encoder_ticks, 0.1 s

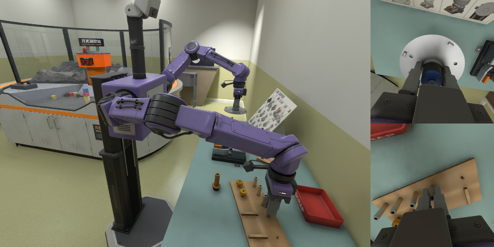R joints 108 32 47 60 -34 -84 40, 637 -319 48, 0 0 -100, 0 -100 0, 12. L joints 149 34 24 96 -21 -82 49, 521 282 180, 0 0 -100, 0 -100 0, 43. Torso joints 725. Base. Camera 466 -782 507, -22 89 -40, 97 24 2
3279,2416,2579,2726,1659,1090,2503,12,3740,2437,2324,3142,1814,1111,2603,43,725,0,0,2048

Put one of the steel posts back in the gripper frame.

3289,2417,2579,2728,1665,1079,2507,0,3741,2436,2324,3142,1816,1110,2604,33,725,0,0,2048
